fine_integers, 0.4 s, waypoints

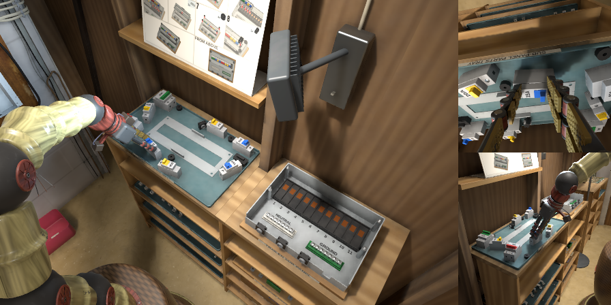R 489 241 71, 44 -9 -89, 21 98 0, 43. Base. Camera 65 -386 919, 51 35 -79, 55 -84 -1
48908,24098,7110,2779,26602,-682,4298,0,0,0

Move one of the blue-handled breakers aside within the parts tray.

48911,24106,6717,2781,26529,-761,3294,0,44,1
